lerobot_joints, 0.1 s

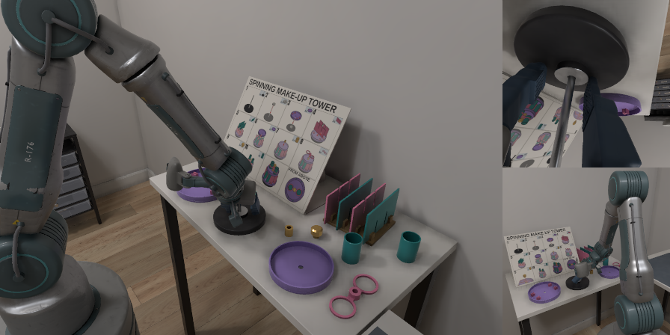R joints 15 16 133 66 41 -122, 475 32 833, 32 53 -78, -79 60 8, 54. Torso joints 21. Base. Camera 98 -617 1370, 49 72 -49, 82 -57 -2
{"j1.pos": 15.2, "j2.pos": 15.5, "j3.pos": 133.0, "j4.pos": 66.3, "j5.pos": 40.6, "j6.pos": -122.2, "grip.pos": 61, "t1.pos": 21.1, "forward.pos": 0.0, "left.pos": 0.0, "turn_left.pos": 0.0}

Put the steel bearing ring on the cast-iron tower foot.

{"j1.pos": 17.8, "j2.pos": 12.1, "j3.pos": 132.6, "j4.pos": 60.4, "j5.pos": 43.5, "j6.pos": -117.3, "grip.pos": 60, "t1.pos": 21.1, "forward.pos": 0.1, "left.pos": 0.1, "turn_left.pos": 0.0}
